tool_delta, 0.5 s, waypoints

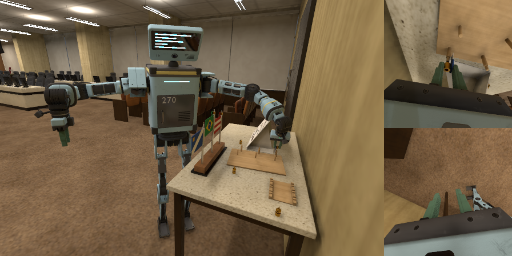R -579 329 780, 0 100 0, -36 0 93, 38. L 581 478 1119, 15 90 40, -94 0 34, 21. Base. Camera 568, 1 31 95, 100 -2 0

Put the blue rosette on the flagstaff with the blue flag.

R500500500 L488585322501500503497 B500500500
